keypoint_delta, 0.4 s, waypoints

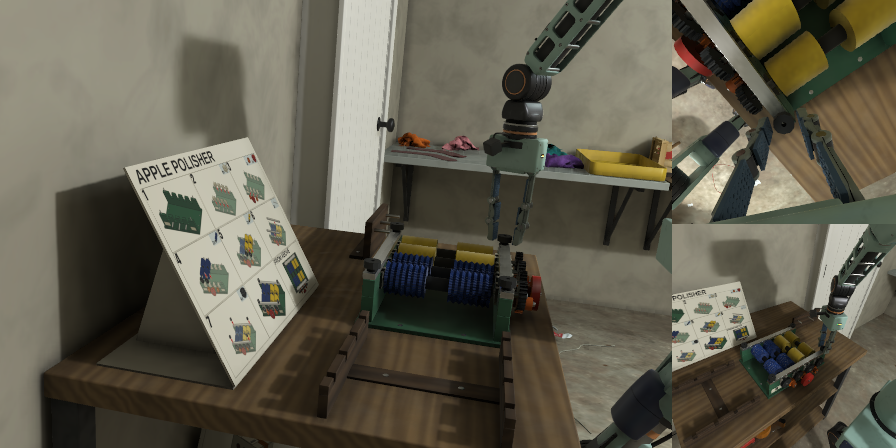R 348 284 1222, 0 100 1, -83 -1 55, 37. Base. Camera 400, 2 23 97, 100 -7 0

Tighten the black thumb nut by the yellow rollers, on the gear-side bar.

R501500501504500550492500449 B500500500
